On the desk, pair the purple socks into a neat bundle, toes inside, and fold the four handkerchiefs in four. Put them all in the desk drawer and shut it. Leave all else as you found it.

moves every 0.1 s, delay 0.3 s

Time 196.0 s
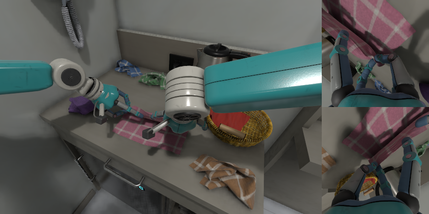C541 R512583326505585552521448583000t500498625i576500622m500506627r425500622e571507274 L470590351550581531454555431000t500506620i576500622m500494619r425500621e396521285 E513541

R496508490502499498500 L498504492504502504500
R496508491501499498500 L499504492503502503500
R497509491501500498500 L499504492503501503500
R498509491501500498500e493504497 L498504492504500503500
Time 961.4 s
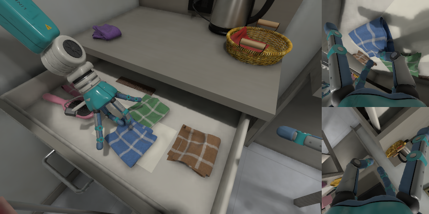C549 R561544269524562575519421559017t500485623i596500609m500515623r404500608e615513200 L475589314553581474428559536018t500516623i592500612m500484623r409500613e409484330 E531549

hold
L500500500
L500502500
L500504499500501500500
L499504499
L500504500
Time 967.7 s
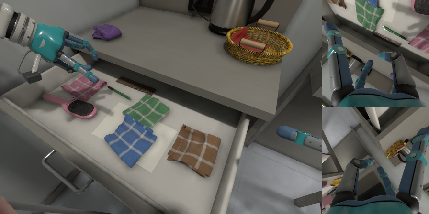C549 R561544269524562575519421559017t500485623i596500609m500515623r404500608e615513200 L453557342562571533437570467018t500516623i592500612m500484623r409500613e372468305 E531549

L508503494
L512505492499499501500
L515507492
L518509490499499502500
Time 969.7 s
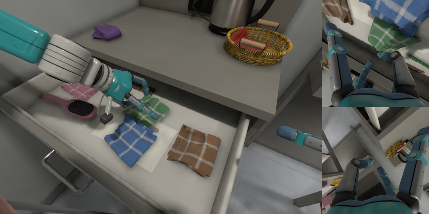C549 R561544269524562575519421559017t500485623i596500609m500515623r404500608e615513200 L487581330555577533435564460018t500516623i592500612m500484623r409500613e395501317 E531549

L508516501
L506514501
L504510501
L502505500
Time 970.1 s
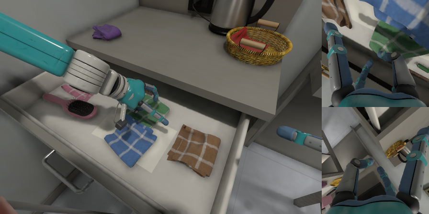C549 R561544269524562575519421559017t500485623i596500609m500515623r404500608e615513200 L494588331555577533435564460018t500516623i592500612m500484623r409500613e403507317 E531549

hold
hold
hold
hold
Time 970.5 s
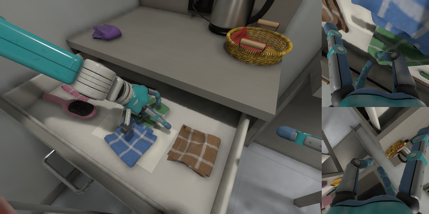C549 R561544269524562575519421559017t500485623i596500609m500515623r404500608e615513200 L495592331555577533435564460018t500516623i592500612m500484623r409500613e405511316 E531549

L499499500
hold
L499500500
L500501500
hold
L500500499
L500500499
L500501500
hold
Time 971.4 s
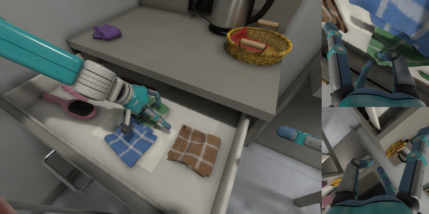C549 R561544269524562575519421559017t500485623i596500609m500515623r404500608e615513200 L495593332555577533435564460018t500516623i592500612m500484623r409500613e406512315 E531549

L499500499
L499500499500501500500
L500501500
L500501500
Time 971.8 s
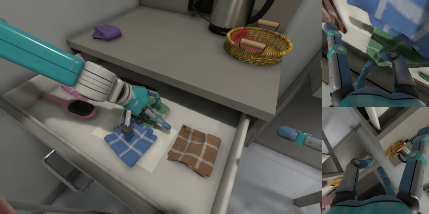C549 R561544269524562575519421559017t500485623i596500609m500515623r404500608e615513200 L495594332555577533435564460018t500516623i592500612m500484623r409500613e406512315 E531549

hold
L499500500
L499501500
hold
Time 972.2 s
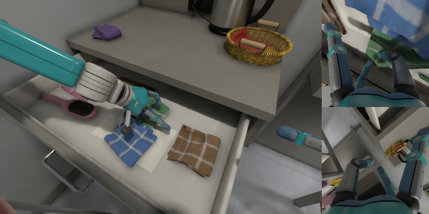C549 R561544269524562575519421559017t500485623i596500609m500515623r404500608e615513200 L495595332555577533434564460018t500516623i592500612m500484623r409500613e406512315 E531549

L500500499
L500501499
hold
L500500500
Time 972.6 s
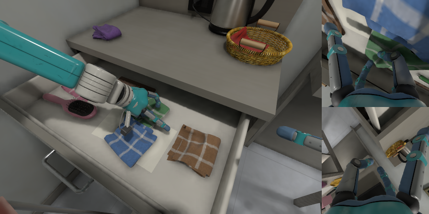C549 R561544269524562575519421559017t500485623i596500609m500515623r404500608e615513200 L495595332555577533434564460018t500516623i592500612m500484623r409500613e406513315 E531549

L500500500
L499501500
L499501500
hold
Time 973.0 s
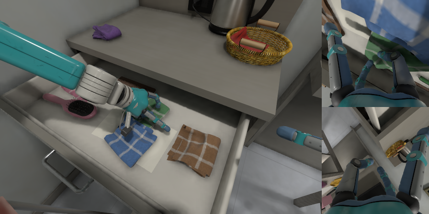C549 R561544269524562575519421559017t500485623i596500609m500515623r404500608e615513200 L495596332555577533434564460018t500516623i592500612m500484623r409500613e406513314 E531549

L500500500
L500501500
hold
L499500499
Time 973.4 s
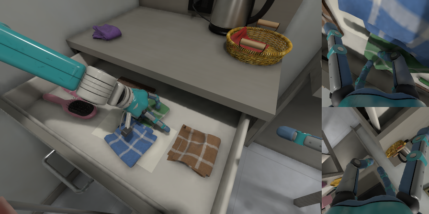C549 R561544269524562575519421559017t500485623i596500609m500515623r404500608e615513200 L495597332555577533434564460018t500516623i592500612m500484623r409500613e406514314 E531549

L499501499
L500501500
Lt500503501
L500499500
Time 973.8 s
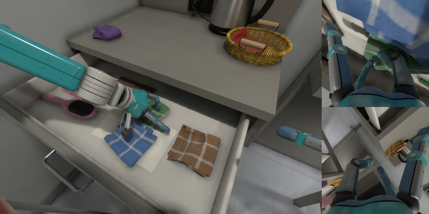C549 R561544269524562575519421559017t500485623i596500609m500515623r404500608e615513200 L495597332555577533434564461017t500515623i592500612m500484623r409500613e406514314 E531549

Lt500504502
Lt500504502
Lt500504502
Lt500505502
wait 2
L501500499t500506502
hold
L502500499t500506503
L504500498t500506503
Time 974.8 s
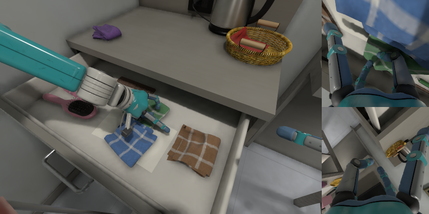C549 R561544269524561575519421559017t500485623i596500609m500515623r404500608e615513200 L495598332555577533434564461016t500514622i592500612m500484623r409500613e406514314 E531549

L505500497t500506503
L505500497500499499500
L505500497
L504501497499499500500
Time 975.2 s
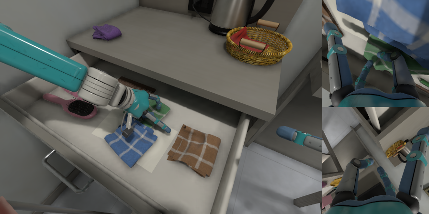C549 R561544269524561575519421559017t500485623i596500609m500515623r404500608e615513200 L496597332555577533434564461017t500515623i592500612m500484623r409500613e407514314 E531549

L505501497t500507503
L505501497
L505501497499499499500
L505501497
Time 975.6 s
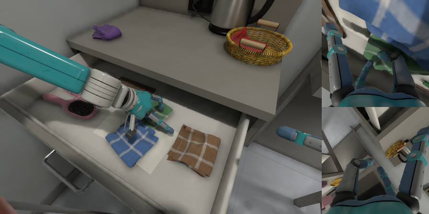C549 R561544269524561575519421559017t500485623i596500609m500515623r404500608e615513200 L498597331555576533435565459017t500515623i592500612m500484623r409500613e408516313 E531549

L505501497t500508503
L505501497
L505501498
L505501498499499500500
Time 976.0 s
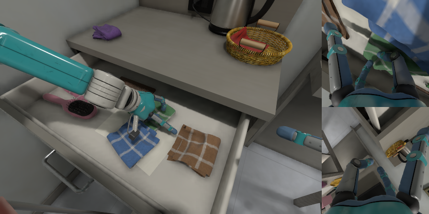C549 R561544269524561575519421559017t500485623i596500609m500515623r404500608e615513200 L500597330555576533436565458017t500515623i592500612m500484623r409500613e410517313 E531549

L504501497t500509503
L504501497
L503501498500499499500
L503501498
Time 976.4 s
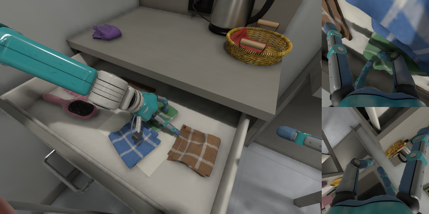C549 R561544269524561575519421559017t500485623i596500609m500515623r404500608e615513200 L502597329555576533436565458017t500515623i592500612m500484623r409500613e411518313 E531549

hold
hold
hold
L499497499
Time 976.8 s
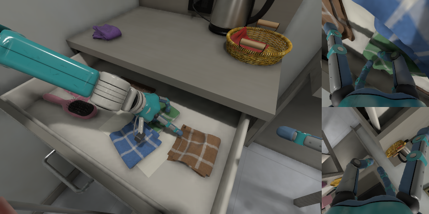C549 R561544269524561575519421559017t500485623i596500609m500515623r404500608e615513200 L503597328555576534437565457018t500515623i592500612m500484623r409500613e412519312 E531549

L499492499
L498487499500501500500t500507502
L497483498500502500500t500503500
L494481497500505500500t500495498
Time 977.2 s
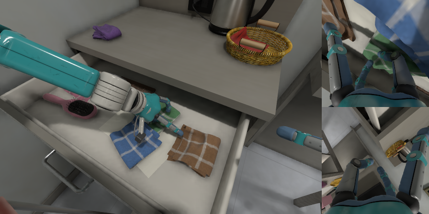C549 R561544269524561575519421559017t500485623i596500609m500515623r404500608e615513200 L503597328555576534437565457019t500517624i592500612m500484623r409500613e412518313 E531549

L489482497500509500500t500493498i502500498
L484482496500510500500t500493498
L481484496501510501500
L479485497501510501500i502500498
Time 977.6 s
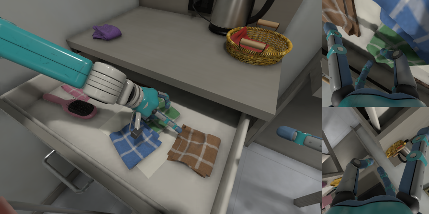C549 R561544269524562575519421559017t500485623i596500609m500515623r404500608e615513200 L502591327556576532436565458025t500523625i592500612m500484623r409500613e409514315 E531549

L477486497500510500500
L476487498500510500500
L477489499501510500500
L479490502501511500500i504500497
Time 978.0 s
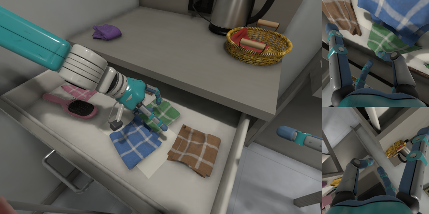C549 R561544269524561575519421559017t500485623i596500609m500515623r404500608e615513200 L494584326560577523429564470018t500516623i591500613m500484623r409500613e401503319 E531549

L480492503500511500500
L480492504500511499500
L479493504500511499500i503500497
L479493505500512499500i503500497
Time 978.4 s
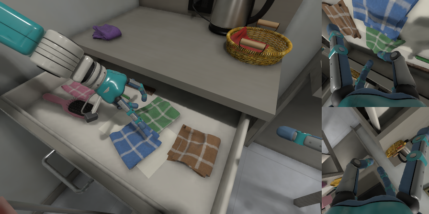C549 R561544269524561575519421559017t500485623i596500609m500515623r404500608e615513200 L485580325562577515426564481018t500516623i590500614m500484623r409500613e394492320 E531549

L478494507500512499500i503500497
L478494508499511499500
L478495508499511499500
L479496508500511499500
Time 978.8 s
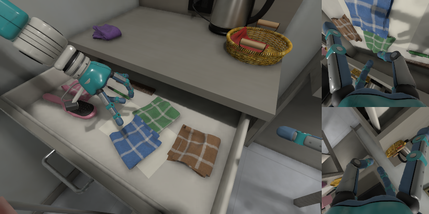C549 R561544269524561575519421559017t500485623i596500609m500515623r404500608e615513200 L475576327565576503424565496018t500516623i593500612m500484623r408500613e392481322 E531549

L480497507500509499500
L485498506500507500500
L489498505500506500500
L494498503
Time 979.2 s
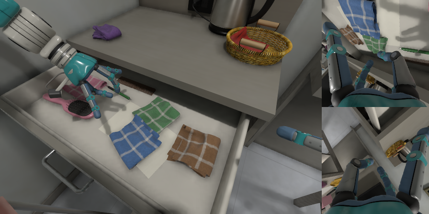C549 R561544269524562575519421559017t500485623i596500609m500515623r404500608e615513200 L465575331566575491426566509018t500516623i593500611m500484623r408500613e393473324 E531549

L498499501
hold
hold
L504499497499499500500
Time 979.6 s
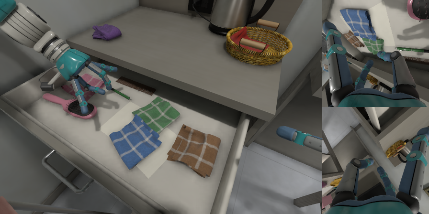C549 R561544269524562575519421559017t500485623i596500609m500515623r404500608e615513200 L460574333565574486427567515018t500516623i593500611m500484623r408500613e393471324 E531549

L509500494498497500500
L514500491496495500500
L517500490495494501500
L519501490494494501500
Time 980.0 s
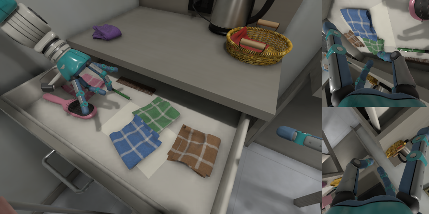C549 R561544269524562575519421559017t500485623i596500609m500515623r404500608e615513200 L462574332565574486427567513018t500516623i593500611m500484623r408500613e394471324 E531549

L521501488494493500500
L521502488494492500500
L522502488494493501500
L522503489494493501500
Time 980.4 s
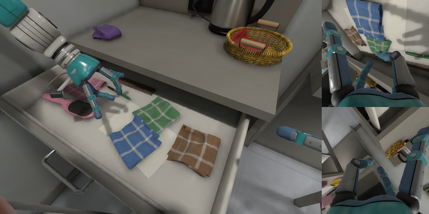C549 R561544269524562575519421559017t500485623i596500609m500515623r404500608e615513200 L469575328566574485426567501018t500516623i593500611m500484623r408500613e397474326 E531549

L522503490493492500500
L521503489493492500500
L521503490494493501500
L521503490494493501500
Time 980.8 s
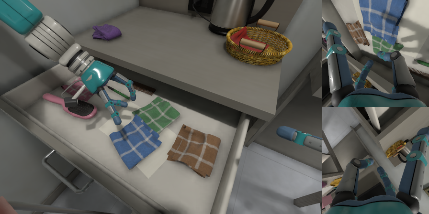C549 R561544269524562575519421559017t500485623i596500609m500515623r404500608e615513200 L479577323567573486426565486018t500516623i593500611m500484623r408500613e400478328 E531549

L522503491494493500500
L521504491494493500500
L521505491494493501500
L522505492495494501500
